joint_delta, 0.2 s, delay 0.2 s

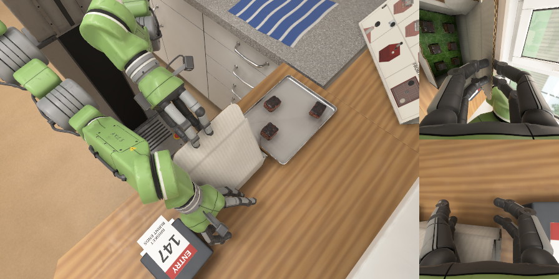R joints -8 28 33 49 158 95 -114, 742 -77 54, 48 19 -85, 11 -98 -16, 80, tips 18 -80 145, 18 16 147, -18 16 147, -18 -74 146. L joints -36 0 49 92 114 109 -12, 597 -11 221, 84 3 -54, 54 1 84, 0, tips 18 8 146, 18 -7 146, -18 -7 145, -18 7 146. Torso joints 720. Base. Camera 771 -126 652, -33 26 -91, 69 72 -4

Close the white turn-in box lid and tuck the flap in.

R500500500501500499501499t500501500i500500500m500500500r500500500 L468434411595504285658500t500485492i500522487m500521488r500477487 B500500500
